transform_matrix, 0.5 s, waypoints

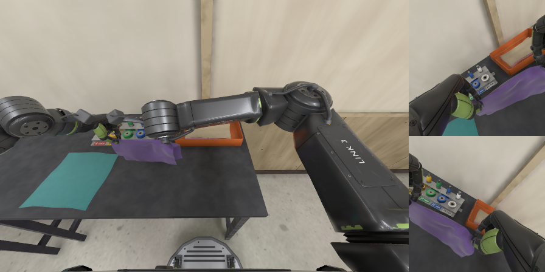R 424 129 1040, 5 15 -99, 100 -2 5, 0, tips 15 40 123, 16 54 124, 6 45 63, -10 43 56, -22 42 51. L 431 313 1038, 4 -15 -99, -100 5 -5, 0, tips 16 -39 123, 17 -53 124, 7 -45 63, -10 -43 56, -22 -42 51. Base. Head 0 46. Camera 103 3 1394, 69 0 -72, 0 -100 0
right matrix: 0.012 0.999 0.051 0.424 0.988 -0.019 0.151 0.129 0.152 0.049 -0.987 1.040; gripper: 0.000; thumb: 0.015 0.040 0.123; index: 0.016 0.054 0.124; middle: 0.006 0.045 0.063; ring: -0.010 0.043 0.056; little: -0.022 0.042 0.051
left matrix: -0.051 -0.998 0.039 0.431 -0.988 0.045 -0.147 0.313 0.145 -0.046 -0.988 1.038; gripper: 0.000; thumb: 0.016 -0.039 0.123; index: 0.017 -0.053 0.124; middle: 0.007 -0.045 0.063; ring: -0.010 -0.043 0.056; little: -0.022 -0.042 0.051
base: 0.000 0.000 0.000
head: -0.001 0.801

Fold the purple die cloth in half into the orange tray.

right matrix: -0.022 0.997 0.079 0.439 0.988 0.010 0.151 0.104 0.150 0.081 -0.985 1.065; thumb: 0.016 0.048 0.121; index: 0.018 0.047 0.122; middle: 0.006 0.044 0.063; little: -0.021 0.041 0.051
left matrix: -0.026 -0.997 0.071 0.440 -0.989 0.016 -0.147 0.288 0.146 -0.074 -0.987 1.064; thumb: 0.016 -0.045 0.121; index: 0.018 -0.049 0.121
